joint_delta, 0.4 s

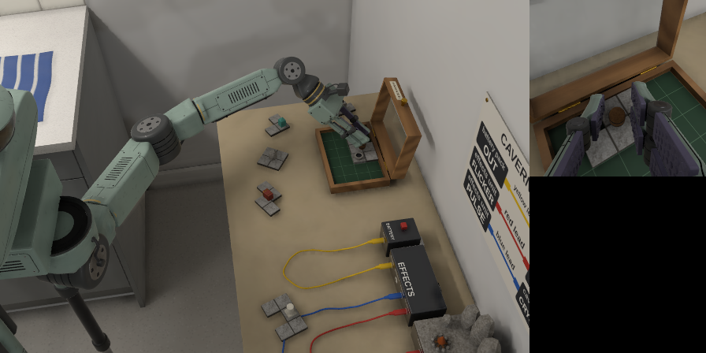R joints -71 84 75 54 66 64 52, 870 389 871, 68 -35 -64, -45 -89 0, 26. Torso joints 600. Camera 590 -692 1976, 2 66 -75, 99 -9 -6

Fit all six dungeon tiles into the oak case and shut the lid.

R393543542654558437304514
